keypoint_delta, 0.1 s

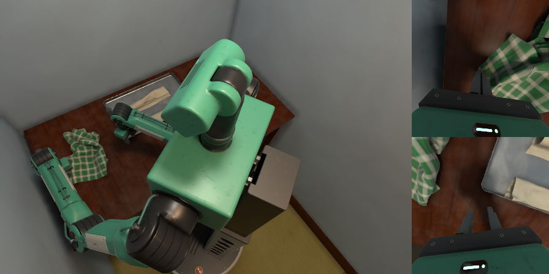R -268 1106 597, 0 100 0, 43 0 90, 34. L -549 1181 416, 0 100 0, 78 0 63, 2. Base. Camera 1996, 8 87 49, 100 -9 0

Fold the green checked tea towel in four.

R500500500500500500500500500 L500483496504500503497500498 B500500500
